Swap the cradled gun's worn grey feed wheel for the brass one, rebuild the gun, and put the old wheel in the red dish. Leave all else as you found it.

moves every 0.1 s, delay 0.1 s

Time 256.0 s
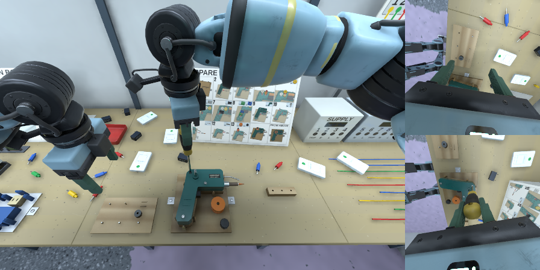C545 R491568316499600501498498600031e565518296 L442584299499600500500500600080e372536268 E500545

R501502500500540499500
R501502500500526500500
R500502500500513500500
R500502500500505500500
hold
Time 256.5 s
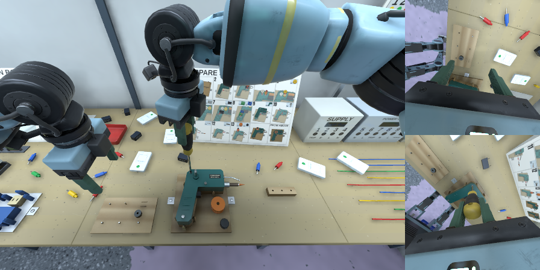C545 R491568316500600502540498592031e565516295 L442584299499600500500500600080e372536268 E500545

hold
R500502500500499500500
R500501500500497500500
R500499500500496500500
R500497500500494500500
R500494499500490500500
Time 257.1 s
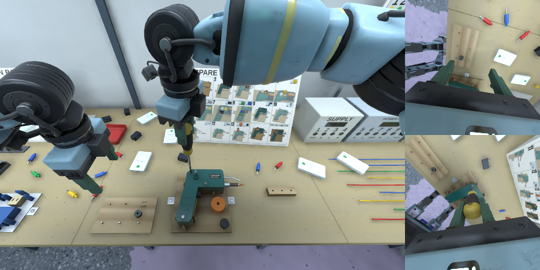C545 R491568316500600502536498593031e565516295 L442584299499600500500500600080e372536268 E500545

R499492495500483500500
R498491486500469500500e501497499
R498492477500455500500e502497499
R497492466500448500500
R497494458499446499500
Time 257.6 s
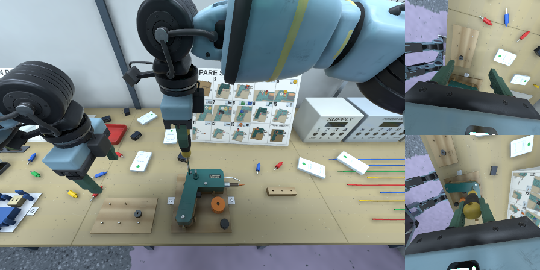C545 R490564308499600502479498598031e566516295 L442584299499600499500501600080e372536268 E500545

R496496455499445499500
R496498455499445500500
R497501461499446500500
R498503470500449500500e494509503
R499503482500461500500e494507502
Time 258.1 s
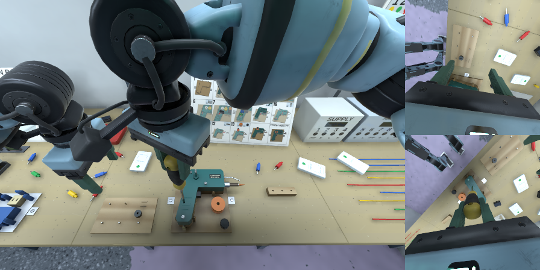C545 R488563286499600501405499531031e564520296 L442584299499600500500500600080e372536268 E500545

R500502491499475500500e497504501
R500502497499488500500e498504501
hold
hold
hold
